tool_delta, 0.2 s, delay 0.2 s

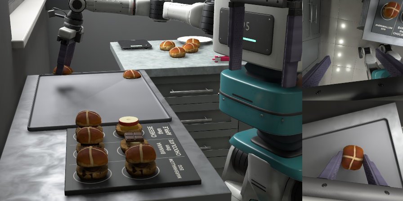R -335 397 1646, -28 96 6, 21 0 98, 57. L 194 193 779, 0 100 0, -48 0 88, 128. Base. Camera 465, 0 30 95, 100 0 0

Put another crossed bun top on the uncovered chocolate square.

R492489495501500496499 L500500500
